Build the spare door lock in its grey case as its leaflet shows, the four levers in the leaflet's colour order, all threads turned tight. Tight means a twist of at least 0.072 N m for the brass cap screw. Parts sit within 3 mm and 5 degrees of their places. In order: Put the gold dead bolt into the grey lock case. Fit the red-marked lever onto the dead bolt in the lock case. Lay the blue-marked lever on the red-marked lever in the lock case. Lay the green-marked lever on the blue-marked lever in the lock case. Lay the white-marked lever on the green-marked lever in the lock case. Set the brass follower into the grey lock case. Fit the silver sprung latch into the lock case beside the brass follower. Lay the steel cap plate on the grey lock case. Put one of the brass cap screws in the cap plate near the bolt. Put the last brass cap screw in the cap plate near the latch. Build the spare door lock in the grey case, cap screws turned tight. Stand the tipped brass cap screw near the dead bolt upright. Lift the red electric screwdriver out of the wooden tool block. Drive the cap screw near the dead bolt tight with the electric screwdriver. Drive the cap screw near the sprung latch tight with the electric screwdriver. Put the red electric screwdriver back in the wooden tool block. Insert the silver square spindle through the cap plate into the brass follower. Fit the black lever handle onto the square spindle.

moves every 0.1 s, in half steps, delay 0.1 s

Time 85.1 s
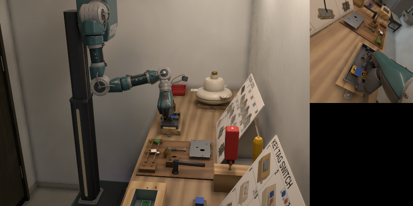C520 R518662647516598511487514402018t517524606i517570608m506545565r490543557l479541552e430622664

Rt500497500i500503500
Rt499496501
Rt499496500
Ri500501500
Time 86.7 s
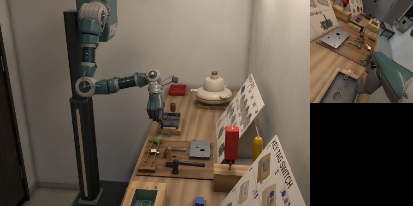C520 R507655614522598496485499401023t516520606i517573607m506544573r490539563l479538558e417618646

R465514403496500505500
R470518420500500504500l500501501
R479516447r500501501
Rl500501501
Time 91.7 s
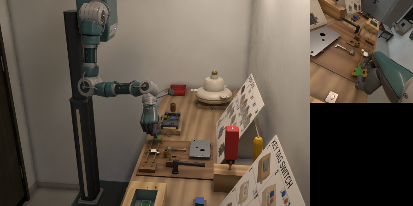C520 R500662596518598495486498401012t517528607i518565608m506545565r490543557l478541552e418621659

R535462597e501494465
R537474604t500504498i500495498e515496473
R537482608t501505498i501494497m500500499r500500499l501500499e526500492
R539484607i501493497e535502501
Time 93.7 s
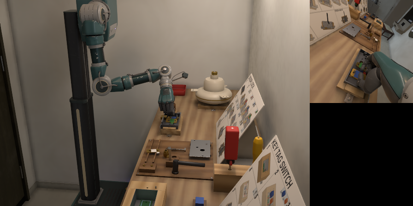C520 R520657647518598495487498401000t517535607i519556608m506543574r490540566l478539559e432622664

R499496503t500497500i499506500
R499486503t500490500i499512499
R499474503t500488499i498516499
R498466501t500490500
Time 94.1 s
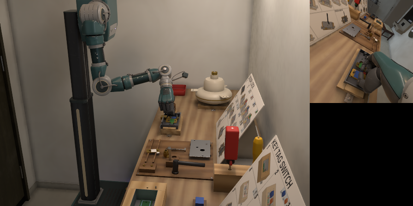C520 R520656647518598495487498401001t517535607i518559608m506544574r490540566l478539559e432622664

R497466502
R498476501
hold
hold
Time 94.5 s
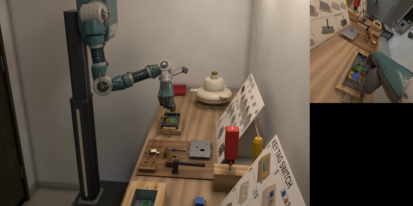C520 R520650647518598495487498401016t517525607i517569607m506544574r490540566l478539559e433621664

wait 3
R498500504
R499500505
hold
hold
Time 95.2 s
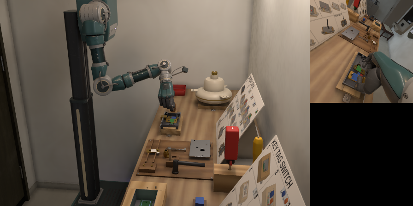C520 R520650647518598495487498401017t517525607i517569607m506544574r490540566l478539559e433622664

hold
Ri500500501
Rt500497504i499505507
Rt500487514i497516515
Rt500475517i498529515
Rt501471513i500527509
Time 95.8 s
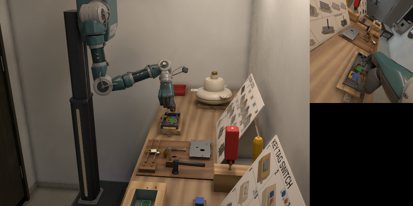C520 R520650647518598495487498401023t518521612i516575615m506544574r490540566l478539559e433622664

Rt500475504
Rt498486499i501508499
Rt497494498i500504499
hold
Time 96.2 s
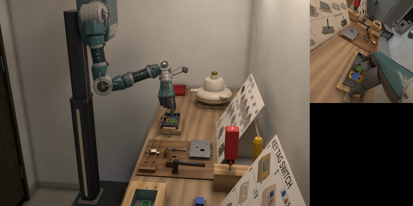C520 R520650647518598495487498401068t517490624i516603624m506544574r490540566l478539559e433622664

hold
hold
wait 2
R497500499503500501500t500510502i500490502
R496498498505502501500t500515502i500484502
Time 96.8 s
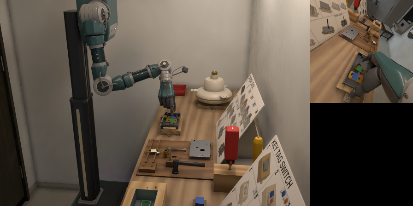C520 R520650647518598495487498401072t515488623i515606623m506544574r490540566l478539559e433622664

R497498495506502503500t500517501i500483501
R497498495506502503500t500512500i500487500
R495500496506500503500t500510500i500488500
R495500496506500503500t500512500i500487500
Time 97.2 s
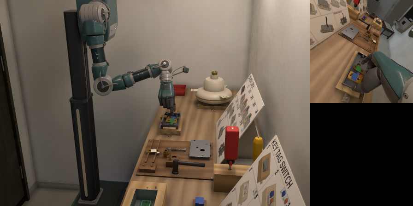C520 R519650646516599499486502401045t515505624i515587625m506544574r490540566l478539559e434621664

R494500494508502502500t500514500i500488500
R494500494507502500500i500488500
R495500496505502501500t500509500i500488500
R495500496506502503500t500509500i500493500
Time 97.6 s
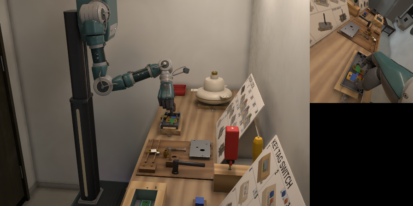C520 R519651645515599505485507401024t515519625i515573625m506544574r490540566l478539559e434621664

R497498495506502503500t500509500i500495500
R495500496506500503500t500503499i500495499
R495500496506500503500t501512496i502484495m500500498r500500498l501501498
R495500496508502502500t500501500i500499500m500500501r500500501l501500500
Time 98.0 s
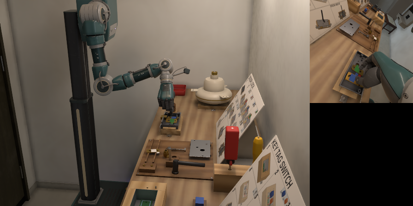C520 R518651644513599509484511402011t515528624i516564625m506544574r490540566l478539559e434621663

R495500496508502502500t501510498i501493498m500500499r500500499l500500499
R495500496505502501500t499495502i498508503m500500501r500500501l500500501
R495500496505500501500t500501500i500499500
R497500495506500503500t499495502i499506502
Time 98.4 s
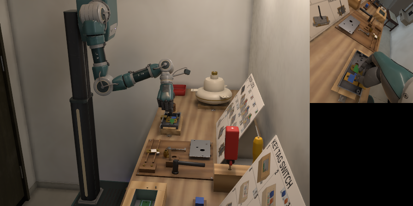C520 R517651643511598514483516403000t516535623i516557624m506544573r490540565l479539559e435621663

R497500495506502503500t500498501
R497500495506502503500
R495500496506502503500
R495500496508500502500
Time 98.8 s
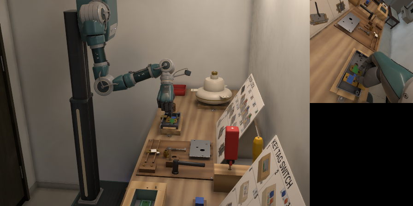C520 R517651642510598518482520404008t515530625i515562626m506544574r490540566l479539559e436621663

R495502496507500500500
R495500496505502501500e503498489
R495500496506502503500
R497500495506502503500
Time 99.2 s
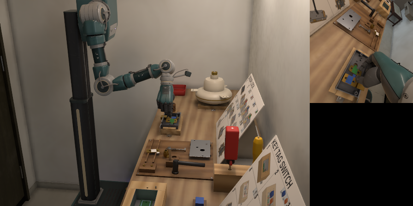C520 R516651641508597523481525405008t515530625i515562626m506544574r490540566l479539559e436621662

R495502496506500503500
R495502496505500501500
hold
hold
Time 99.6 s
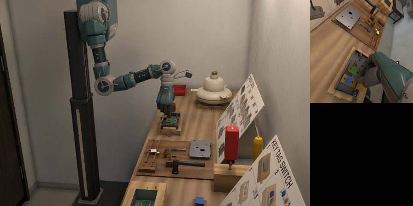C520 R516652640507596528480529406008t515530625i515562626m506544574r490540566l479539559e437621661

R497498502500500500500
hold
hold
R498508501503500501500t500499500i500502500
R497516499504500502500
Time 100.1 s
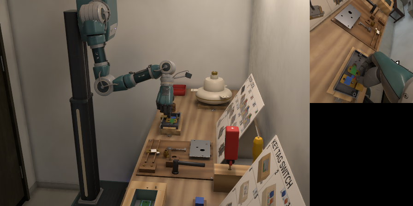C520 R515652639507596529479529407008t515530625i515562626m506544574r490540566l479539559e437621660

R498520501504500502500
R498520501
R499516503
R498514501
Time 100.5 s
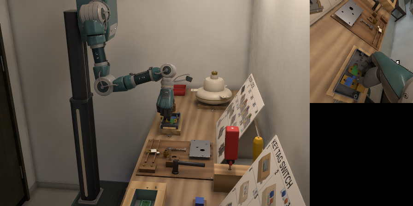C520 R515656639505595531479531407010t515529625i516564626m506544574r490540566l479539559e437621661

R499508503
R498506501
hold
hold
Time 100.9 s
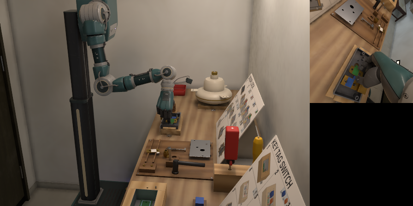C520 R515658639505595531479531407009t515529625i516564625m506544574r490540566l479539559e436621661

R498500504i499501500
Ri499502500
hold
R499502503502500499500
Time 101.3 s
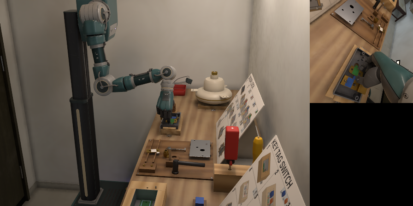C520 R515658639505595531479531407009t515529625i515564625m506544574r490540566l479539559e436621661

R498504501506500499500e497498488
R498504501508500498500e497498483
Ri499503501
Ri499504501
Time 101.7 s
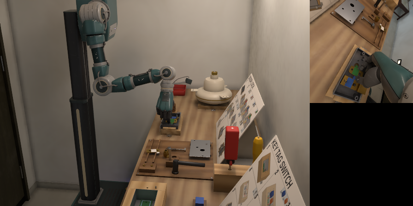C520 R515658639506594534479534408009t515529625i515563625m506544574r490540566l479539559e436620659

hold
Ri499505501
Ri499505501
Rt500504500i500501501
Rt500506500i500497501
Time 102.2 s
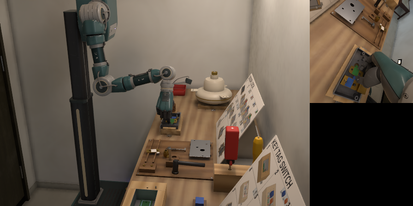C520 R515658639507594534479535408009t515529625i515563625m506544574r490540566l479539559e436621659

hold
Rt500506500i501495500
Rt500505500i501494500
Rt500501500i501494500
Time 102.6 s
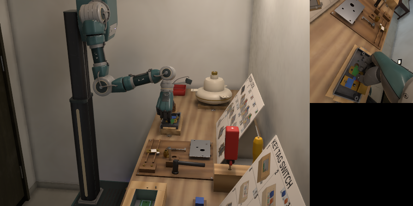C520 R515658639507594534479535408002t515534625i516559626m506544574r490540566l479539559e436621659

Ri501494500
Rt500507498i500496498
Rt500512497i501492497m500500498r500500498l500500499
Rt501513496i502492496m500500497r500500497l500500497
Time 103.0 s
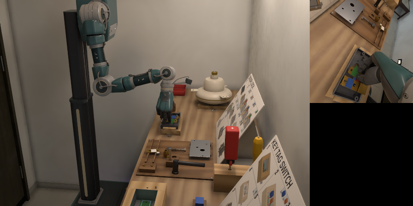C520 R515658639507594534479535409000t515537625i516553625m506544574r490540566l479539559e436621659

Rt501510497i502492497m500500497l501500497
Rt501509497i501491497m500500497r500500497
Rm500500497r500500497l501501498
Rm500500497l500500498
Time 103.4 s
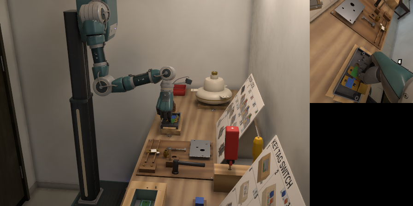C520 R515658639507594534479535409000t515542623i517552625m506544570r490540562l479539556e436621659

Rm500500497r500500497l500500498
Rm500500497l500500498
Rm500500497r500501497l500501498
Rm500500497l500501498
